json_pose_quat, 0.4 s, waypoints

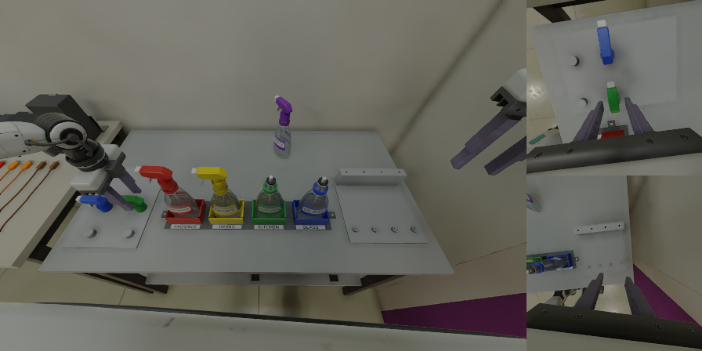R 422 -403 1038, 0 0 -100, -20 -98 0, 50. L 429 425 817, 0 0 -100, 100 6 0, 50. Base. Head 3 52. Camera 145 4 1325, 61 4 -79, 6 -100 0
{"right": {"position": [0.422, -0.403, 1.038], "rotation": [0.001, -0.995, 0.102, 0.001], "gripper": 0.050}, "left": {"position": [0.429, 0.425, 0.817], "rotation": [0.001, 0.685, 0.728, 0.001], "gripper": 0.050}, "base": [0.000, 0.000, 0.000], "head": [0.059, 0.907]}

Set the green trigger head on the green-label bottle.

{"right": {"rotation": [0.000, -0.995, 0.100, -0.004]}, "left": {"rotation": [0.001, 0.688, 0.725, 0.001], "gripper": 0.010}, "head": [0.057, 0.907]}
